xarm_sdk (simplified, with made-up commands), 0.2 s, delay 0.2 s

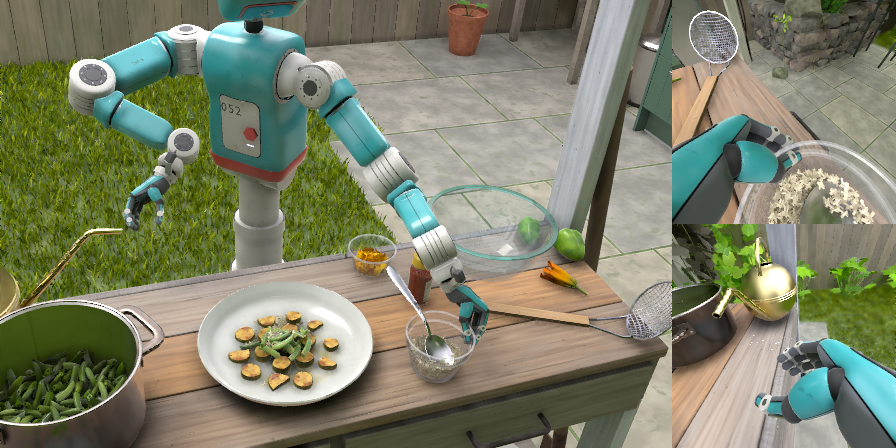R 355 -27 126, 64 52 -56, 52 -83 -17, 35, tips 10 8 82, 14 54 82, 3 53 83, -8 54 81, -18 55 72. L 290 575 63, 69 23 -69, 55 -79 28, 0, tips 11 -27 81, 14 -33 82, 3 -31 82, -9 -30 80, -17 -30 71. Camera 1240 726 919, -76 -33 -57, -43 90 6
right.set_servo_cartesian([355.4, -27.4, 125.9, -162.9, -53.9, 18.2])
right.set_gripper_position(470)
right.move_thumb(9.9, 8.4, 81.9)
right.move_index(14.1, 53.6, 82.5)
right.move_middle(2.9, 53.1, 82.9)
right.move_ring(-8.2, 53.9, 80.7)
right.move_little(-18.3, 54.7, 72.2)
left.set_servo_cartesian([289.7, 575.0, 63.3, 157.9, -42.0, 50.0])
left.set_gripper_position(0)
left.move_thumb(11.0, -26.6, 81.2)
left.move_index(14.2, -33.5, 82.2)
left.move_middle(2.7, -31.1, 82.1)
left.move_ring(-8.7, -29.7, 79.9)
left.move_little(-17.0, -29.9, 71.2)

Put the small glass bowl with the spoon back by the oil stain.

right.set_servo_cartesian([355.4, -27.4, 125.9, -162.9, -53.9, 18.1])
right.set_gripper_position(850)
right.move_thumb(9.9, -7.5, 81.8)
right.move_index(14.1, 69.2, 82.3)
right.move_middle(2.9, 69.6, 82.8)
right.move_ring(-8.3, 69.9, 79.9)
right.move_little(-18.4, 66.7, 68.2)
left.set_servo_cartesian([289.6, 574.1, 63.3, 157.9, -42.0, 50.1])
left.set_gripper_position(126)
left.move_thumb(11.3, -17.8, 81.4)
left.move_index(14.7, -42.4, 82.6)
left.move_middle(2.5, -42.1, 82.3)
left.move_ring(-8.3, -39.8, 79.5)
left.move_little(-17.9, -38.1, 71.2)
